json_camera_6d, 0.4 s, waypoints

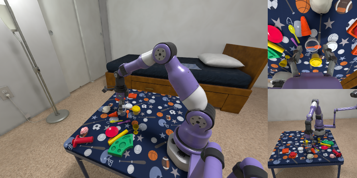R -71 109 600, 0 88 47, 5 -47 88, 62. Camera 925, 0 -88 -47
{"arm": {"position": [-0.071, 0.109, 0.600], "rotation": [-0.999, -0.019, 0.042, 0.046, -0.470, 0.882], "gripper": 0.062}}

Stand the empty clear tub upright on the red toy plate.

{"arm": {"position": [-0.072, 0.124, 0.608], "rotation": [-0.999, -0.020, 0.041, 0.046, -0.471, 0.881], "gripper": 0.062}}
